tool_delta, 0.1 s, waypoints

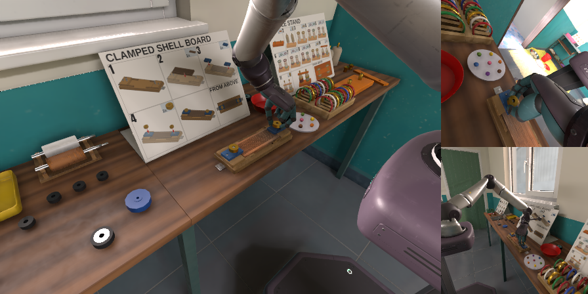R 186 391 598, 0 100 1, 97 0 -25, 19, tips 15 30 124, 23 64 125, 6 65 125, -10 43 56, -22 41 51. Base. Camera 446, 1 64 77, 100 -2 0

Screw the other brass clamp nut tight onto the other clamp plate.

R500500502500499551485t502521492i499493499m500489495r500499500l501501501 B500500500
